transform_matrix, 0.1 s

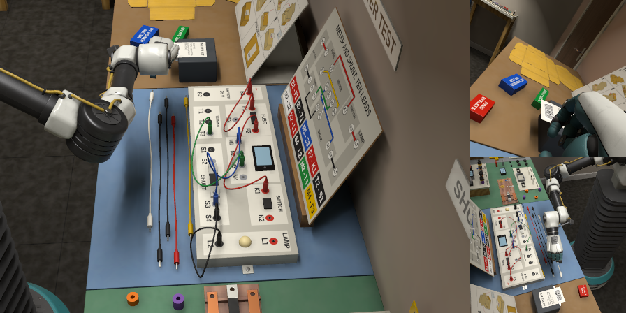R 481 -458 130, 34 16 -93, 94 4 35, 8, tips 17 30 106, 18 64 107, 7 44 74, -10 40 66, -22 39 60. Base. Camera -842 -873 1131, 71 10 -69, 17 -98 3
matrix: -0.095 0.936 0.338 0.481 0.986 0.043 0.159 -0.458 0.134 0.348 -0.928 0.130; gripper: 0.008; thumb: 0.017 0.030 0.106; index: 0.018 0.064 0.107; middle: 0.007 0.044 0.074; ring: -0.010 0.040 0.066; little: -0.022 0.039 0.060
base: 0.000 0.000 0.000

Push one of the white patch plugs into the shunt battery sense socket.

matrix: 0.071 0.935 0.348 0.484 0.975 -0.140 0.175 -0.455 0.213 0.326 -0.921 0.117; thumb: 0.018 0.030 0.106; index: 0.018 0.063 0.107; little: -0.021 0.039 0.060
